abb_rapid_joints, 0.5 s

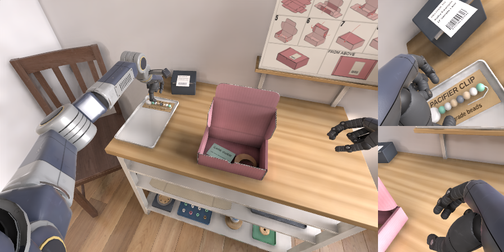R joints 68 57 -48 79 90 -84 7, 520 -327 932, -5 71 -71, 100 7 0, 31, tips 15 24 125, 24 70 125, 7 70 126, -10 40 66, -21 39 60. L joints 25 78 -66 32 63 -59 0, 737 291 833, -6 0 -100, -100 6 6, 36, tips 15 -11 115, 16 -80 113, 6 -44 74, -10 -40 66, -21 -39 59. Torso joints 475. Base. Head 12 46. Camera 113 16 1337, 68 14 -72, 21 -98 0
T_ROB_R: MoveAbsJ [68.1,57.1,-47.6,79.2,90.4,-83.8,7.5], vmax, fine, tool0;
T_ROB_R: g_MoveTo 31.3;
T_ROB_R: Set_thumb [15.0,23.6,124.5];
T_ROB_R: Set_index [23.9,69.9,125.2];
T_ROB_R: Set_middle [6.8,69.9,125.5];
T_ROB_R: Set_ring [-9.9,40.0,65.9];
T_ROB_R: Set_little [-21.1,39.0,59.8];
T_ROB_L: MoveAbsJ [25.4,78.2,-65.7,32.4,63.2,-58.5,0.2], vmax, fine, tool0;
T_ROB_L: g_MoveTo 35.9;
T_ROB_L: Set_thumb [15.2,-11.0,115.1];
T_ROB_L: Set_index [15.7,-79.9,112.9];
T_ROB_L: Set_middle [6.3,-44.0,73.9];
T_ROB_L: Set_ring [-9.5,-40.5,65.6];
T_ROB_L: Set_little [-21.0,-38.6,59.1];
Set_torso [474.9];
Set_base [0.0,0.0,0.0];
Set_head [11.9,46.0];

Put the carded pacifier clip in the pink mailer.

T_ROB_R: g_MoveTo 31.8;
T_ROB_R: Set_thumb [15.2,23.5,124.6];
T_ROB_R: Set_index [23.9,70.1,125.2];
T_ROB_R: Set_middle [6.8,69.8,125.5];
T_ROB_R: Set_little [-21.6,38.7,59.9];
T_ROB_L: MoveAbsJ [24.4,74.6,-65.3,29.9,62.1,-54.4,-1.4], vmax, fine, tool0;
T_ROB_L: g_MoveTo 22.0;
T_ROB_L: Set_thumb [16.1,-21.9,105.5];
T_ROB_L: Set_index [16.8,-69.4,106.4];
T_ROB_L: Set_middle [6.3,-44.1,73.5];
T_ROB_L: Set_ring [-9.6,-40.5,65.3];
T_ROB_L: Set_little [-20.7,-38.7,58.7];
